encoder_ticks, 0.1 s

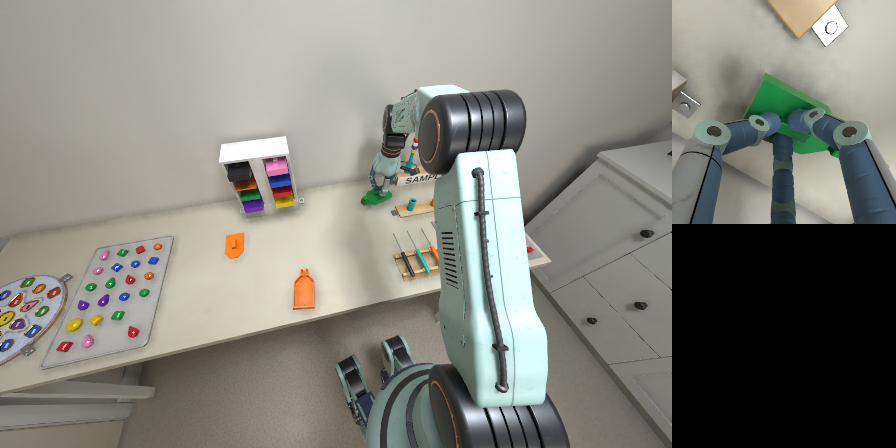R joints 19 37 74 7 61 -120, 543 -184 44, -2 5 -100, -14 99 5, 9, tips 0 -12 145, 12 5 146, -12 5 146. Torso joints 170. Base. Camera 49 182 612, 57 -22 -79, -37 -93 0
2268,2468,2887,2124,2741,678,9,0,-12,145,12,5,146,-12,5,146,170,0,0,2048

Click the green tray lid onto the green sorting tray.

2245,2446,2924,2125,2721,783,0,0,-5,142,0,-1,140,0,0,140,170,0,0,2048
